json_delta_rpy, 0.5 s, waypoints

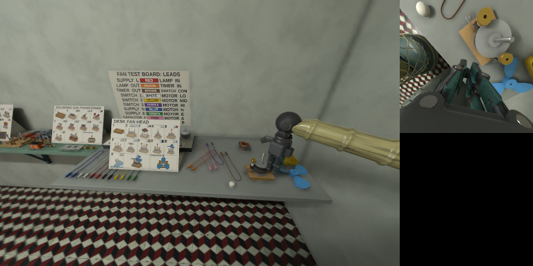R 633 -344 122, 1 0 -100, 56 -83 1, 11. Base. Camera 142 0 556, 89 1 -46, 1 -100 0

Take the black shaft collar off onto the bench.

{"arm": {"position": {"x": -24.7, "y": -3.5, "z": -88.8}, "rotation": {"roll": 0.2, "pitch": 0.0, "yaw": -40.4}, "grip": 0.07}, "base": {"forward": 0.2, "left": 0.0, "turn_left": 0.0}}
